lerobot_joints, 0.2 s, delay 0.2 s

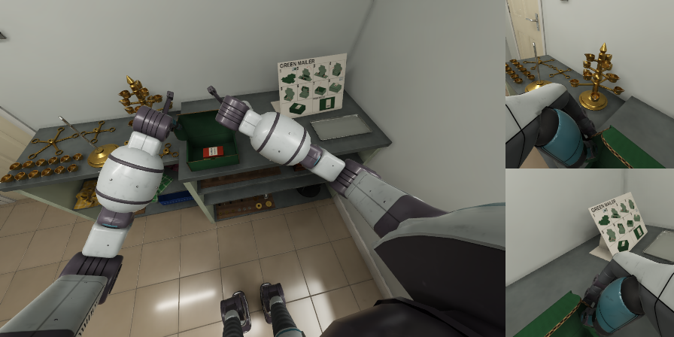R joints 54 27 -49 111 3 -97 121, 752 -76 192, 50 35 -79, 49 -87 -7, 0, tips 22 48 153, 30 69 155, 6 65 154. L joints 42 25 -27 112 2 -88 99, 764 168 191, 47 -39 -79, -57 -82 7, 0, tips 21 -48 152, 30 -67 155, 6 -67 154. Torso joints 530. Base. Camera 145 -17 693, 54 -13 -83, -24 -97 0
{"right_j1.pos": 54.5, "right_j2.pos": 26.7, "right_j3.pos": -49.2, "right_j4.pos": 110.6, "right_j5.pos": 3.1, "right_j6.pos": -97.1, "right_j7.pos": 120.8, "right_grip.pos": 0, "right_thumb_x.pos": 22.5, "right_thumb_y.pos": 48.1, "right_thumb_z.pos": 153.0, "right_index_x.pos": 30.5, "right_index_y.pos": 68.8, "right_index_z.pos": 155.0, "right_middle_x.pos": 6.2, "right_middle_y.pos": 65.1, "right_middle_z.pos": 154.1, "left_j1.pos": 41.6, "left_j2.pos": 24.8, "left_j3.pos": -27.0, "left_j4.pos": 111.8, "left_j5.pos": 2.4, "left_j6.pos": -87.7, "left_j7.pos": 98.6, "left_grip.pos": 0, "left_thumb_x.pos": 20.6, "left_thumb_y.pos": -47.7, "left_thumb_z.pos": 152.4, "left_index_x.pos": 30.3, "left_index_y.pos": -66.5, "left_index_z.pos": 154.8, "left_middle_x.pos": 6.1, "left_middle_y.pos": -66.6, "left_middle_z.pos": 153.6, "t1.pos": 529.6, "forward.pos": 0.0, "left.pos": 0.0, "turn_left.pos": 0.0}

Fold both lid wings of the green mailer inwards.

{"right_j1.pos": 51.8, "right_j2.pos": 22.5, "right_j3.pos": -48.5, "right_j4.pos": 110.6, "right_j5.pos": -1.9, "right_j6.pos": -101.4, "right_j7.pos": 131.7, "right_grip.pos": 0, "right_thumb_x.pos": 24.1, "right_thumb_y.pos": 60.5, "right_thumb_z.pos": 148.8, "right_index_x.pos": 29.8, "right_index_y.pos": 58.3, "right_index_z.pos": 151.4, "right_middle_x.pos": 6.5, "right_middle_y.pos": 61.2, "right_middle_z.pos": 152.3, "left_j1.pos": 38.8, "left_j2.pos": 20.5, "left_j3.pos": -26.6, "left_j4.pos": 113.1, "left_j5.pos": -4.0, "left_j6.pos": -90.8, "left_j7.pos": 109.4, "left_grip.pos": 0, "left_thumb_x.pos": 24.5, "left_thumb_y.pos": -59.0, "left_thumb_z.pos": 149.2, "left_index_x.pos": 29.6, "left_index_y.pos": -57.3, "left_index_z.pos": 151.3, "left_middle_x.pos": 5.7, "left_middle_y.pos": -63.2, "left_middle_z.pos": 152.0, "t1.pos": 529.6, "forward.pos": 0.1, "left.pos": 0.1, "turn_left.pos": 0.0}
